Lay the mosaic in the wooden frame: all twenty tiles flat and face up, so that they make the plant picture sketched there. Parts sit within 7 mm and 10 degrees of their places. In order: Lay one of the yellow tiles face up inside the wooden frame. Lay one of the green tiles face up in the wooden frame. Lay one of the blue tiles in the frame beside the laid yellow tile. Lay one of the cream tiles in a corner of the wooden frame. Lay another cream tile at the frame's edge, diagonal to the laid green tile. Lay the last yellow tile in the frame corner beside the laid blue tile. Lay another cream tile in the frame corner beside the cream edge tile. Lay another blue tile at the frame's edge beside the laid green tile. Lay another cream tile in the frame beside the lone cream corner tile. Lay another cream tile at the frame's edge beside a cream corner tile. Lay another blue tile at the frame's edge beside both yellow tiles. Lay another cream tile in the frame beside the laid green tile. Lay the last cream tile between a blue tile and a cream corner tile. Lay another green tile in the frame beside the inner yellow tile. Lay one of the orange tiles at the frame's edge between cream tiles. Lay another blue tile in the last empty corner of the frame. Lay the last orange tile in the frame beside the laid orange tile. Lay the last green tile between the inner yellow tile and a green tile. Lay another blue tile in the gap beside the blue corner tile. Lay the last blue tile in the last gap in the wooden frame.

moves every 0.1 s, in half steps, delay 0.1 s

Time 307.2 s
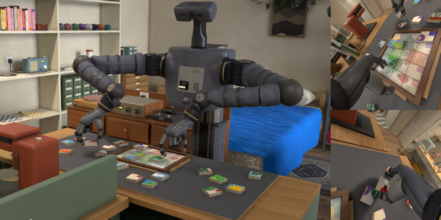C512 R433620633500600500407500464042t515519624i523576625m507576625r490541557l478541552e408553707 L515620610503600506593495535066t515494624i524413625m507413625r490460566l478461559e612558599

R613500477500474500500 L570500421497542503500
R611500477500476498500r500501499 L568500422497540503500
R613500477500476498500 L568500422500540502500
R615500478500474500500 L568500422498542502500
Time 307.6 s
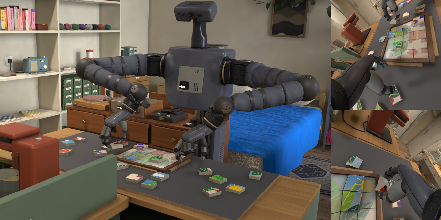C512 R458620628500600500415500447042t515519624i523576625m507576625r490542556l478542551e415555691 L530620592501600504600499506066t515494624i524413625m507413625r490460566l478461559e628555606

R618502476500474500500 L570502421498544502500e509502506
R620502476500474500500 L572504419498544502500
R620504476500472498500 L570504419498546502500
R620506475500472498500 L572508419498546502500
